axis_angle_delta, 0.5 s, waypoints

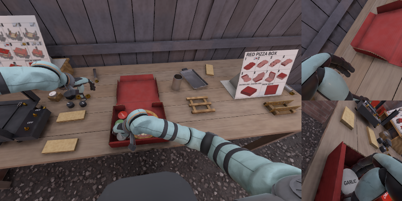R 362 89 20, 0 0 -100, 45 89 -1, 39, tips 13 12 104, 18 64 105, 3 62 105. L 544 230 146, 0 0 -100, -93 37 0, 54, tips 13 -6 104, 18 -73 105, 3 -72 105. Base. Head -8 44. Camera 134 -10 552, 62 -10 -77, -14 -99 2

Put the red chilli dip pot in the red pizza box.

right position: 0.1 -0.1 0.0; gripper: 4.2; thumb: 0.0 -0.1 0.0; index: 0.0 0.2 0.0; middle: 0.0 0.2 0.0
left position: 0.0 0.0 0.0; rotation: 1.00 -0.06 0.02 0.1; gripper: 5.5; thumb: 0.0 0.0 0.0; index: 0.0 0.0 0.0; middle: 0.0 0.0 0.0
base: 0.0 0.0 0.0
